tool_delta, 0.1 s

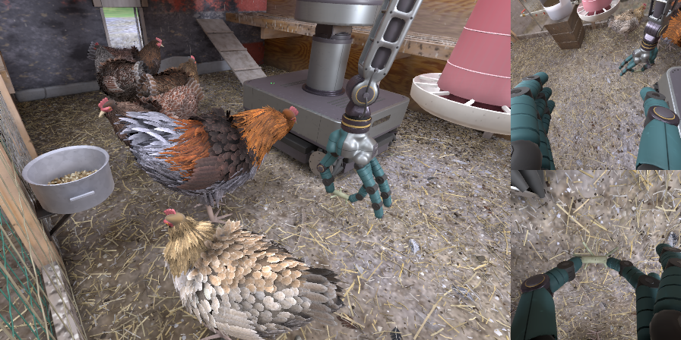R 325 576 761, 5 100 -3, 75 -6 -66, 55, tips 0 -47 232, 37 138 225, 0 37 234, -37 138 225. L 763 94 876, -41 61 -68, -73 23 65, 202, tips 0 120 232, 37 -117 234, 0 -117 234, -37 -117 234. Camera 675, 2 55 84, 100 -4 0

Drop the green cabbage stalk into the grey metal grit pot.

R485499465495499513485t500503499i500500500m500496499r500500500 L500500500500500500500
